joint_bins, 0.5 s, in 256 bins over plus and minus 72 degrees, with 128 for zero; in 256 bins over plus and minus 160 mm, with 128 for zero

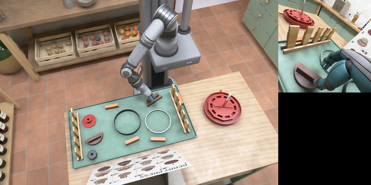R joints 18 31 -39 120 69 66 -118, 344 -182 76, -10 24 -97, 93 38 0, 35, tips 13 16 104, 20 63 105, 5 63 105. Torso joints 586. Base. Camera 939 -334 1128, -51 8 -85, 24 97 -5

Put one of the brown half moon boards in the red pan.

131 134 131 127 132 127 123 111 128 128 128 128 128 128 128 128 128 128 128 128 128
